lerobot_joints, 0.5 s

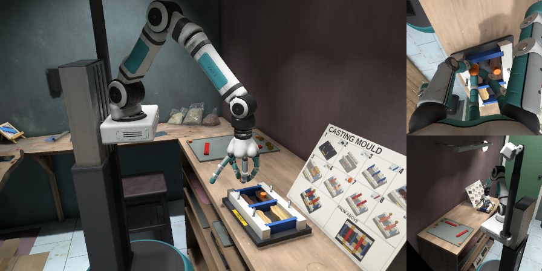R joints 37 33 105 1 41 20, 481 -311 103, 0 1 -100, 55 -84 0, 17, tips 0 -18 147, 109 -35 133, 10 12 147, -9 13 147, -106 -35 135. Torso joints 713. Base. Camera 295 -1234 584, 6 94 -33, 100 -7 -3
{"j1.pos": 36.7, "j2.pos": 33.4, "j3.pos": 105.5, "j4.pos": 0.7, "j5.pos": 41.2, "j6.pos": 19.7, "grip.pos": 11, "thumb_x.pos": 0.0, "thumb_y.pos": -17.6, "thumb_z.pos": 146.7, "index_x.pos": 109.1, "index_y.pos": -35.4, "index_z.pos": 132.7, "middle_x.pos": 10.1, "middle_y.pos": 12.5, "middle_z.pos": 146.8, "ring_x.pos": -9.2, "ring_y.pos": 12.6, "ring_z.pos": 146.6, "little_x.pos": -105.8, "little_y.pos": -34.7, "little_z.pos": 134.5, "t1.pos": 713.3, "forward.pos": 0.0, "left.pos": 0.0, "turn_left.pos": 0.0}

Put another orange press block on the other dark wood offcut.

{"j1.pos": 40.8, "j2.pos": 40.3, "j3.pos": 97.4, "j4.pos": 0.2, "j5.pos": 41.9, "j6.pos": 15.9, "grip.pos": 8, "thumb_x.pos": 0.0, "thumb_y.pos": -15.6, "thumb_z.pos": 145.7, "index_x.pos": 109.9, "index_y.pos": -35.5, "index_z.pos": 132.2, "middle_x.pos": 9.5, "middle_y.pos": 10.9, "middle_z.pos": 146.0, "ring_x.pos": -8.2, "ring_y.pos": 10.9, "ring_z.pos": 146.0, "little_x.pos": -105.5, "little_y.pos": -34.5, "little_z.pos": 134.7, "t1.pos": 713.3, "forward.pos": 0.1, "left.pos": 0.1, "turn_left.pos": 0.0}
